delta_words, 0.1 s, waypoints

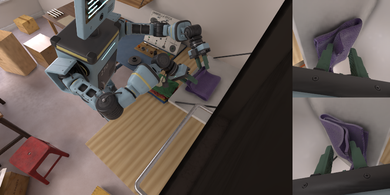R 212 640 546, 80 59 -14, -49 77 41, 34. L 295 644 651, 29 59 -75, 50 -76 -41, 34. Base. Camera 1854, -3 81 58, 100 4 0

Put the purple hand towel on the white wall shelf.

R right 3 up 4 near 1 tipaway 0 open 6 L right 3 up 4 near 3 tipaway 0 open 7 B500500500
